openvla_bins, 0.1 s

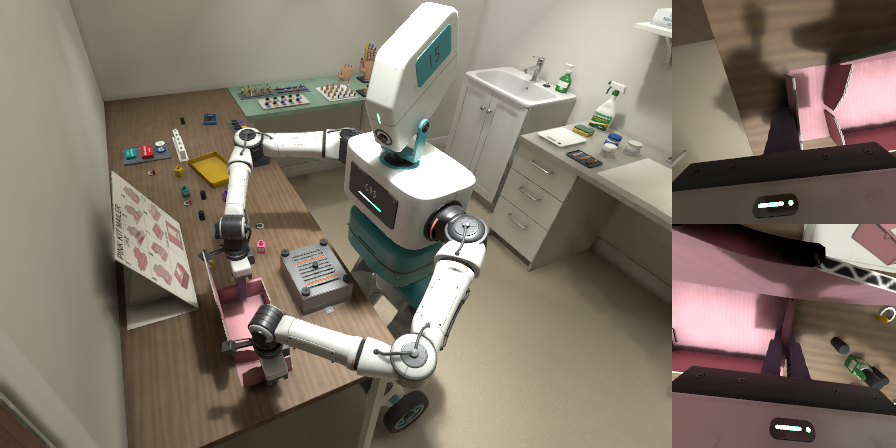R -282 207 1179, -6 77 64, -41 -60 68, 9. L -163 395 985, -8 73 68, -41 -64 65, 0. Base. Camera 953, 5 -77 -64

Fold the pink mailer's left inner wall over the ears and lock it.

128 128 128 128 128 128 0 127 126 129 126 129 127 0 128 128 128
